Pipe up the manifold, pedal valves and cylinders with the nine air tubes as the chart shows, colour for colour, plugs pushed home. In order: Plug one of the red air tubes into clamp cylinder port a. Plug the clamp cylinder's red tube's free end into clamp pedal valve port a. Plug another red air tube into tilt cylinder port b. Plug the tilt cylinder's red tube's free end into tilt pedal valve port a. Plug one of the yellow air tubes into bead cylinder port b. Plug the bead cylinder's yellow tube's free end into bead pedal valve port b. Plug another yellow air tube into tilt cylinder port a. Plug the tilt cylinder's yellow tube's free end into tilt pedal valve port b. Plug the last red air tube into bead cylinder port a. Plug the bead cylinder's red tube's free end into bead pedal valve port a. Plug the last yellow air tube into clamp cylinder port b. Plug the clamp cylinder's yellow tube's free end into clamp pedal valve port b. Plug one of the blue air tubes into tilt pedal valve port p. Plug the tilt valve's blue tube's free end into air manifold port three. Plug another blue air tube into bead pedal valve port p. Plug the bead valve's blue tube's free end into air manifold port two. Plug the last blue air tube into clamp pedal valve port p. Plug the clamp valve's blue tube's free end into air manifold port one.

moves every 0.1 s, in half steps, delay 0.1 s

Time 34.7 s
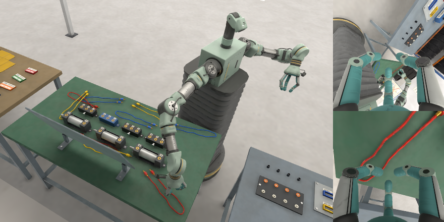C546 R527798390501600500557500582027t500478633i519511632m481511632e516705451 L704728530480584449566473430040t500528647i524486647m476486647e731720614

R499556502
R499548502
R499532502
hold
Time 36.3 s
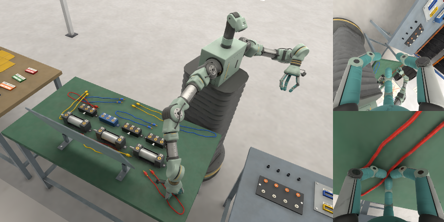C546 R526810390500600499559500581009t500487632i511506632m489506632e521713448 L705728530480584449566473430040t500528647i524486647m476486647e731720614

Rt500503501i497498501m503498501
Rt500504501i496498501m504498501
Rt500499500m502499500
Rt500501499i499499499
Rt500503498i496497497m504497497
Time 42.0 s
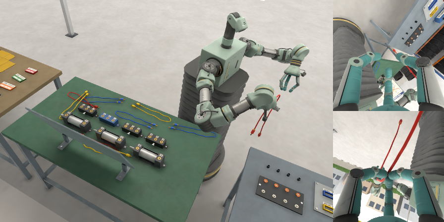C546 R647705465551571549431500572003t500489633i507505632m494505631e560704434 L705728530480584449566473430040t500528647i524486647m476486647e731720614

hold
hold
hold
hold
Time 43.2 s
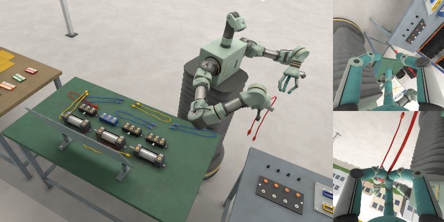C546 R638705465554571545436500577003t500489633i507505632m494505631e551704439 L700728526477584451561473425040t500528647i524486647m476486647e731720610

B477510438
B475511431
B473512425
B473512423
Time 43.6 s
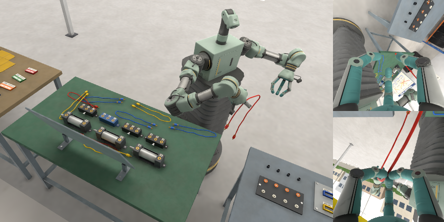C546 R616705469561571536449500586003t500489633i507505632m494505631e524704459 L687728519469584455548473416040t500528647i524486647m476486647e732720595

B473513423
B473512425
B474511428
B477510435
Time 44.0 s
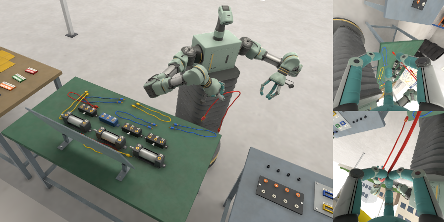C546 R584705481568571519473500596003t500489633i507505632m494505631e495704490 L665728511459584465525473407040t500528647i524486647m476486647e729720576

R501498502 B480509443
B483507454
B487505465
B492504477
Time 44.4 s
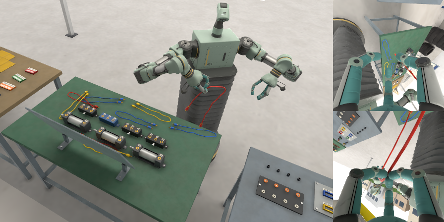C546 R567705492570571509487500599003t500489633i507505632m494505631e479704518 L652728510454584471511473404040t500528647i524486647m476486647e723720562

B496501489
B499496494
B500488489
B500479479
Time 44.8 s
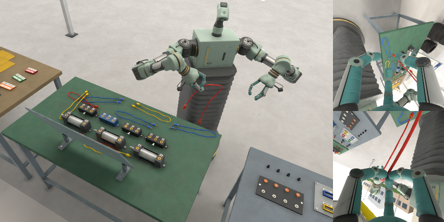C546 R562705495570571505492500600003t500489633i507505632m494505631e475704526 L648728509452584473506473404040t500528647i524486647m476486647e721720558

B500470470
B500462462
B499454454
B498448448
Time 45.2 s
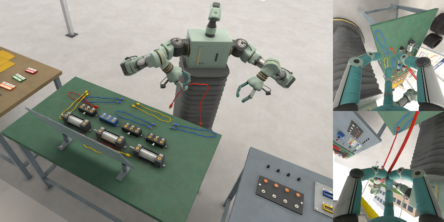C546 R537705497571571498502500600003t500489633i507505632m494505631e456704535 L623728502450584478497473404040t500528647i524486647m476486647e704720545

B498443443
B497440439
B497437436
B497436435
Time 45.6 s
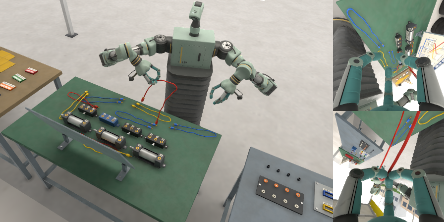C546 R493705505569571486519500598002t500489633i507505632m494505631e422704556 L580728496447584487480473406040t500528647i524486647m476486647e669720526

B497437436
B497439437
B498441440
B498446445
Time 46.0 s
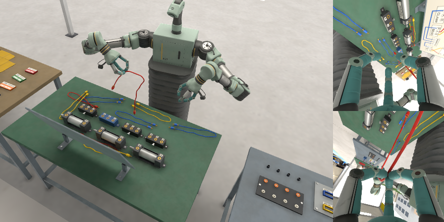C546 R448705524566571473538500593003t500489633i507505632m494505631e388704587 L531728498446584497463473411040t500528647i524486647m476486647e625720510

B498452451
B499458458
B499466466
B499475475
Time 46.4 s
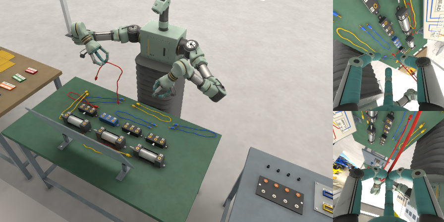C546 R420705541562570465549500587003t500489633i507505632m494505631e366704615 L499728505446584504452473417040t500528647i524486647m476486647e589720504

B500484483
hold
hold
hold
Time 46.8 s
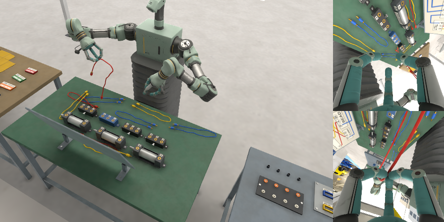C546 R409705549560570462554500584002t500489633i507505632m494505631e359704626 L486728509446584507447473419040t500528647i524486647m476486647e576720503

hold
hold
hold
hold
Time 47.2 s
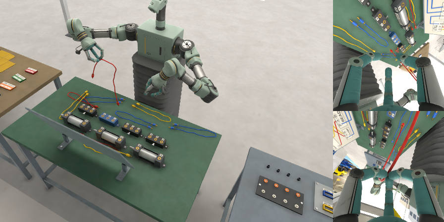C546 R410705549559571462554500584002t500489633i507505632m494505631e359704626 L487728508446584507447473419040t500528647i524486647m476486647e575720503

hold
hold
hold
hold
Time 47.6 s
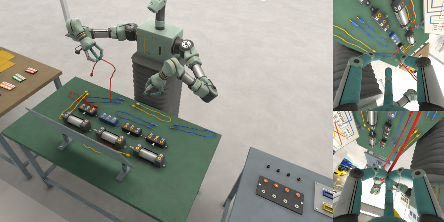C546 R410705549560571462554500584002t500489633i507505632m494505631e359704626 L487728508446584507447473419040t500528647i524486647m476486647e575720503

hold
R504498501 L503500503
R521498494 L510516506501500502500
R545498483 L521538507501500504500
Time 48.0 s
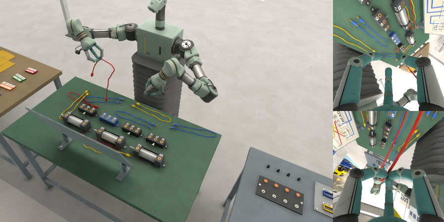C546 R410705549560571462554500584002t500489633i507505632m494505631e359704626 L487728508446584507447473419040t500528647i524486647m476486647e575720503

R576500468 L532566510500498508500
R602500455500498500500 L542586511501498510500
R622500446 L547596512501498510500
R633500440 L544592511501498510500e561588570
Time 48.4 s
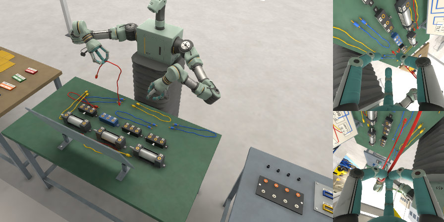C546 R419705545560571462554500584002t500489633i507505632m494505631e361705618 L491737509443582507449472419040t500528647i524486647m476486647e582728508

R637500439 L538576510500498508500e549574563
R637502441500498500500 L527558509
R626502446 L519536507
R611502453 L509518504501500502500
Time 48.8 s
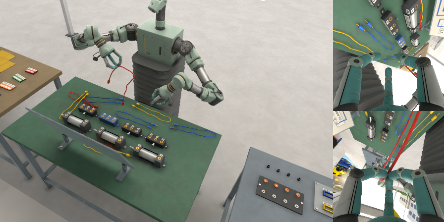C546 R443706534560571463553500585002t500489633i507505632m494505631e367704599 L497751511439579507451469418040t500528647i524486647m476486647e591740518

R587500463
R565498474
R539498485 L499498504
hold
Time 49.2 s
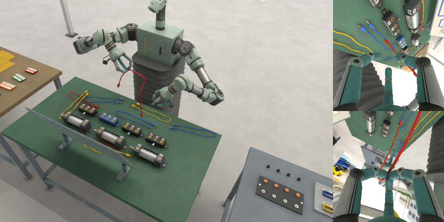C546 R457706527560571464552500585002t500489633i507505632m494505631e375703585 L498753511439579507451469418040t500528647i524486647m476486647e592742521

R506498500
hold
hold
hold
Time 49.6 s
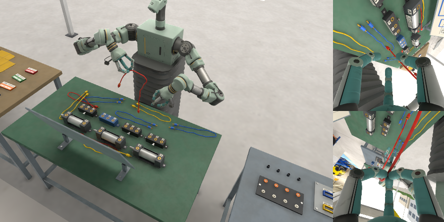C546 R458706527560571463552500585002t500489633i507505632m494505631e376703583 L498753511439579507451469418040t500528647i524486647m476486647e592742521

hold
hold
R497498505 L499496502
hold
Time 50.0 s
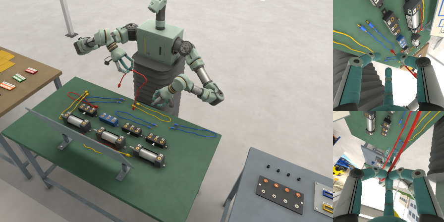C546 R459706527560571463552500585002t500489633i507505632m494505631e376703583 L498753511439579507451469418040t500528647i524486647m476486647e592742521

hold
hold
hold
hold
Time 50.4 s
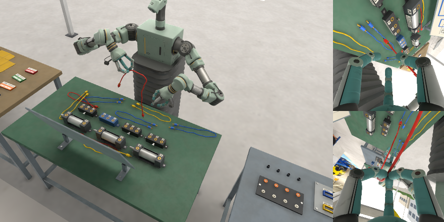C546 R458706527560571463552500585002t500489633i507505632m494505631e376703584 L498752511439579507451469418040t500528647i524486647m476486647e592742521

hold
hold
hold
hold
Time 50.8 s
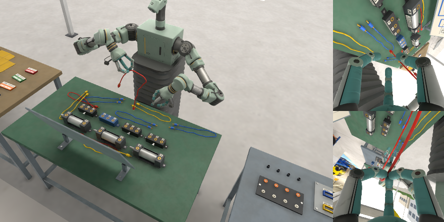C546 R458706527560571463552500585002t500489633i507505632m494505631e376703584 L498752511439579507451469418040t500528647i524486647m476486647e592742520

hold
hold
hold
hold
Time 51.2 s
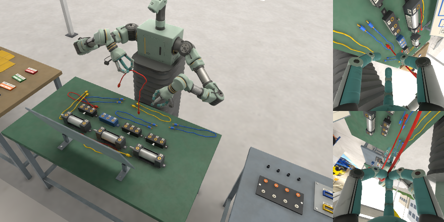C546 R458706527560571463552500585002t500489633i507505632m494505631e376703584 L498752511439579507451469418040t500528647i524486647m476486647e592742520

hold
hold
hold
hold
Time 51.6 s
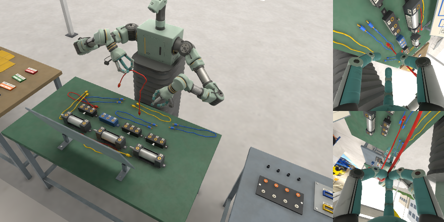C546 R458706527560571463552500585002t500489633i507505632m494505631e376703584 L498752511439579507451469418040t500528647i524486647m476486647e592742520

hold
hold
hold
hold
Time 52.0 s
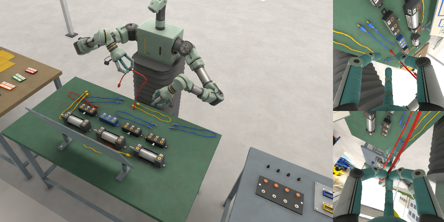C546 R458706527560571463552500585002t500489633i507505632m494505631e376703584 L498752511439579507451469418040t500528647i524486647m476486647e592742521

hold
hold
hold
hold
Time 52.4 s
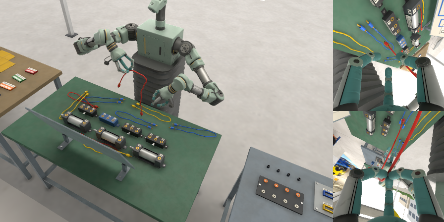C546 R458706527560571463552500585002t500489633i507505632m494505631e376703584 L498752511439579507451469418040t500528647i524486647m476486647e592742521

hold
hold
hold
hold
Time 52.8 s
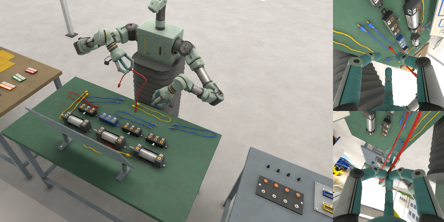C546 R458706527560571463552500585002t500489633i507505632m494505631e376703584 L498752511439579507451469418040t500528647i524486647m476486647e592742521

hold
hold
hold
hold
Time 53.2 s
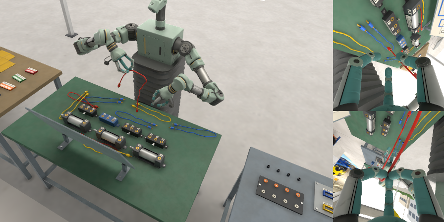C546 R458706527560571463552500585002t500489633i507505632m494505631e376703584 L498752511439579507451469418040t500528647i524486647m476486647e592742520

hold
hold
hold
hold
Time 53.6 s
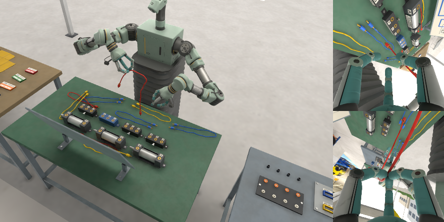C546 R458706527560571463552500585002t500489633i507505632m494505631e376703584 L498752511439579507451469418040t500528647i524486647m476486647e592742520

hold
hold
hold
hold
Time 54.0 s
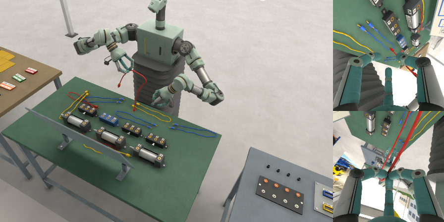C546 R458706527560571463552500585002t500489633i507505632m494505631e376703584 L498752511439579507451469418040t500528647i524486647m476486647e592742520

hold
hold
hold
hold
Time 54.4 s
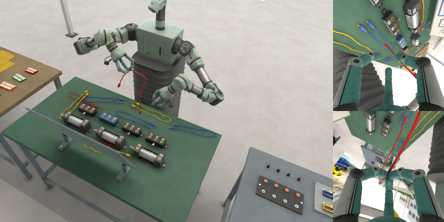C546 R458706527560571463552500585002t500489633i507505632m494505631e376703584 L498752511439579507451469418040t500528647i524486647m476486647e592742520

hold
hold
hold
hold
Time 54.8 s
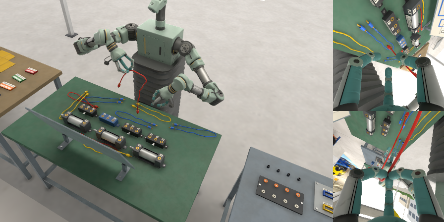C546 R458706527560571463552500585002t500489633i507505632m494505631e376703584 L498752511439579507451469418040t500528647i524486647m476486647e592742520

hold
hold
hold
hold
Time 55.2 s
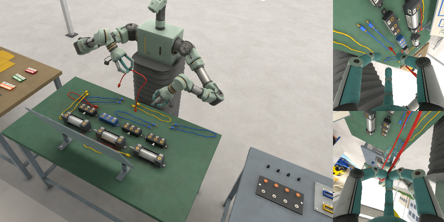C546 R458706527560571463552500585002t500489633i507505632m494505631e376703584 L498752511439579507451469418040t500528647i524486647m476486647e592742520

hold
hold
hold
hold
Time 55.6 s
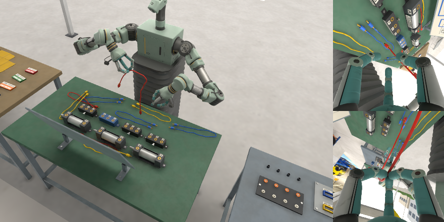C546 R458706527560571463552500585002t500489633i507505632m494505631e376703584 L498752511439579507451469418040t500528647i524486647m476486647e592742520

hold
hold
hold
hold
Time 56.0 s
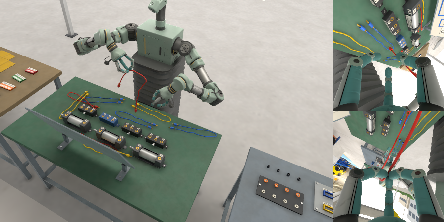C546 R458706527560571463552500585002t500489633i507505632m494505631e376703584 L498752511439579507451469418040t500528647i524486647m476486647e592742520

hold
hold
hold
hold
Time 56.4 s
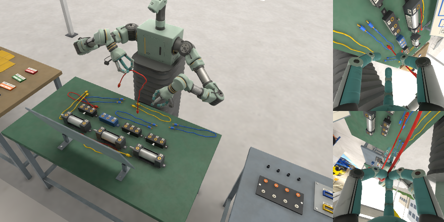C546 R458706527560571463552500585002t500489633i507505632m494505631e376703584 L498752511439579507451469418040t500528647i524486647m476486647e592742520

hold
hold
hold
hold
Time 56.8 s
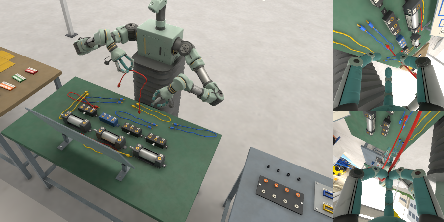C546 R458706527560571463552500585002t500489633i507505632m494505631e376703584 L498752511439579507451469418040t500528647i524486647m476486647e592742520

hold
hold
hold
hold
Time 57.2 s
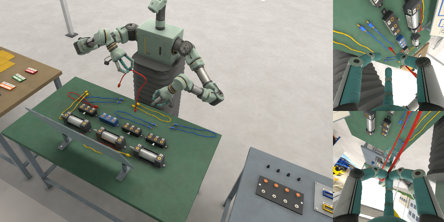C546 R458706527560571463552500585002t500489633i507505632m494505631e376703584 L498752511439579507451469418040t500528647i524486647m476486647e592742520

hold
R500520506 L492520508
R500542508 L485546513
R501568510 L474582520
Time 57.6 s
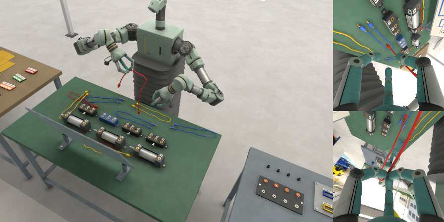C546 R458708527560571463552500585002t500489633i507505632m494505631e376703584 L497754511439579507451469418040t500528647i524486647m476486647e592743521

R503580510 L467604524e470588548
R502576508 L466614526e465596560
R502564508 L466610526e463592562
R502548506 L473592522e470576556
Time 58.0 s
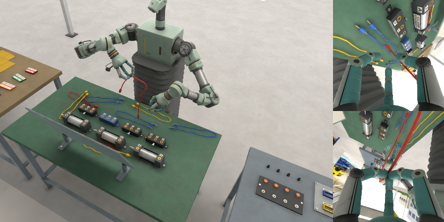C546 R458720528560571463552500585002t500489633i507505632m494505631e375712586 L492770514439579508451470418040t500528647i524486647m476486647e588754527

R502538506 L480572516
R501532504 L489544511
R501530502
R501522502
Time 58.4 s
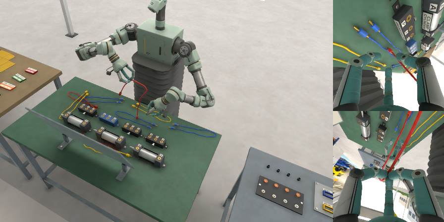C546 R459726528560571463552500585002t500489633i507505632m494505631e375717588 L489781516439579507451470418040t500528647i524486647m476486647e585764535

L499500502
hold
hold
hold
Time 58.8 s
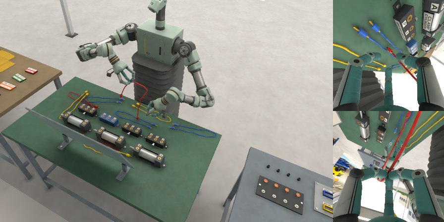C546 R459729528560571463552500585002t500489633i507505632m494505631e375719589 L489782517439579507451469418040t500528647i524486647m476486647e584765536

hold
hold
hold
hold
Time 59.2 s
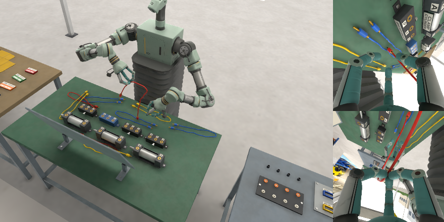C546 R459729528560571463552500585002t500489633i507505632m494505631e375719589 L489782517439579507451469418040t500528647i524486647m476486647e584765535

hold
hold
hold
hold
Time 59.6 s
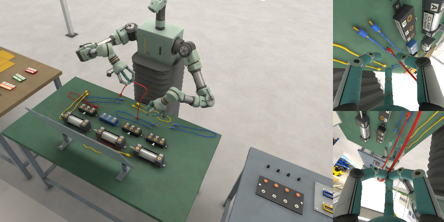C546 R459729528560571463552500585002t500489633i507505632m494505631e375719589 L489782516439579507451469418040t500528647i524486647m476486647e584765535

hold
hold
hold
hold
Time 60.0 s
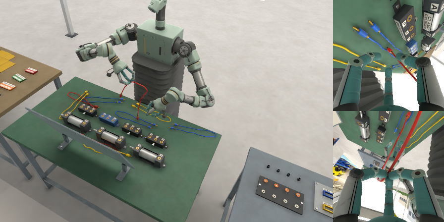C546 R459729528560571463552500585002t500489633i507505632m494505631e375719589 L489782516439579507451469418040t500528647i524486647m476486647e584765535

hold
hold
hold
L480514510504500499500
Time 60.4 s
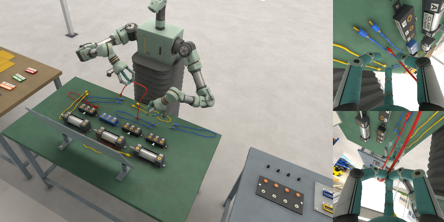C546 R459729528560571463552500585002t500489633i507505632m494505631e375719589 L489782516439579507451469418040t500528647i524486647m476486647e584765535

L457532518506500498500
L435554526510500497500
L421566530512500497500e417552523
L423572530510500497500e417554529
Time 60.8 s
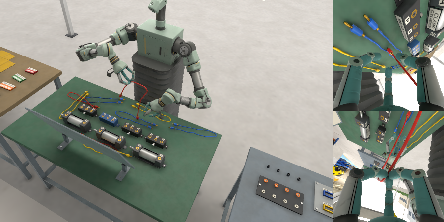C546 R459729528560571463552500585002t500489633i507505632m494505631e375719589 L482787519439579510451473417040t500528647i524486647m476486647e579768536

L430570526e425550535
L443564520e439540535
R501496504 L454554515e451532532
L472536510e467520522
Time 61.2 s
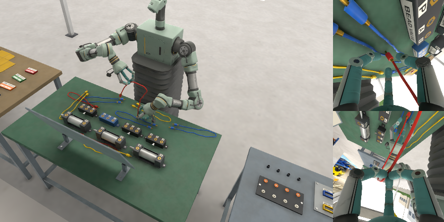C546 R458729528560571463552500585002t500489633i507505632m494505631e375719589 L471799522440579513450477416040t500528647i524486647m476486647e568776541

L485518506e480512512
hold
Li501499500
hold
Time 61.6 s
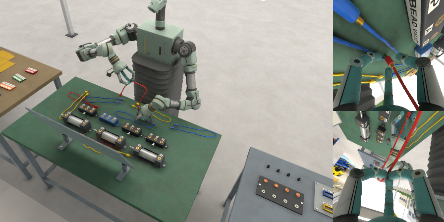C546 R459729528560571463552500585002t500489633i507505632m494505631e375719589 L469802523440579513451476416039t500528647i523487646m476486647e564779544

hold
Li503498501
Lt500495500i497501501m504503500
L497500503
Lt500495500i497502501m504503500
